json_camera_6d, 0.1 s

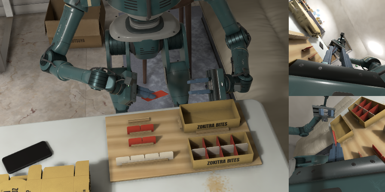R 26 -4 1706, 87 25 43, -4 90 -44, 1. L 166 -31 1673, -92 9 -37, -11 -99 4, 26. Base. Camera 1301, -4 -74 -67
{"right": {"position": [0.026, -0.004, 1.706], "rotation": [0.493, -0.368, -0.788, -0.036, 0.897, -0.441], "gripper": 0.001}, "left": {"position": [0.166, -0.031, 1.673], "rotation": [0.367, -0.080, -0.927, -0.114, -0.993, 0.041], "gripper": 0.026}, "base": [0.000, 0.000, 0.000]}

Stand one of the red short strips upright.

{"right": {"position": [0.037, -0.012, 1.694], "rotation": [0.360, -0.329, -0.873, -0.034, 0.930, -0.365], "gripper": 0.000}, "left": {"position": [0.166, -0.031, 1.673], "rotation": [0.368, -0.080, -0.926, -0.114, -0.993, 0.041], "gripper": 0.026}, "base": [0.000, 0.000, 0.000]}
